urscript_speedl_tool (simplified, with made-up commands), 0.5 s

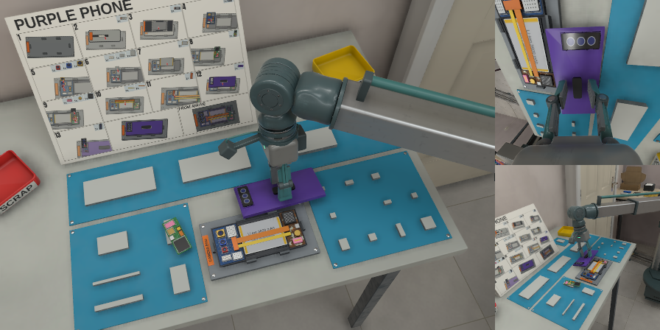R 36 786 443, 5 97 -24, -27 24 93, 36. Base. Camera 813, -3 85 53, 100 4 0

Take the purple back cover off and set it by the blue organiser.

speedl(in_tool([-0.001, -0.001, 0.000, 0.00, 0.00, 0.00]), a=5)
rq_move(231)
set_base([0.000, 0.000, 0.000])
